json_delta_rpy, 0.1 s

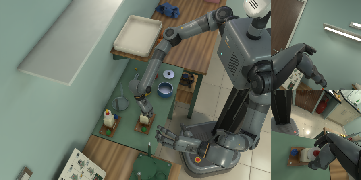R 555 -38 159, 11 -19 -98, -49 84 -22, 58, tips 17 9 124, 27 84 125, 6 84 125, -13 40 66. L 525 332 608, 32 -89 -31, -91 -20 -36, 96, tips 17 13 122, 29 -106 124, 6 -107 125, -18 -107 121. Base. Camera 733 793 1564, -9 -58 -81, -98 19 -3

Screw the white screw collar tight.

{"right": {"position": {"x": 0.0, "y": -0.5, "z": 0.4}, "rotation": {"roll": 0.0, "pitch": 0.0, "yaw": -0.2}, "grip": 0.57, "thumb": {"thumb_x": 0.0, "thumb_y": 2.9, "thumb_z": 0.0}, "index": {"index_x": -0.5, "index_y": -2.9, "index_z": 0.0}, "middle": {"middle_x": 0.0, "middle_y": -3.7, "middle_z": 0.0}}}
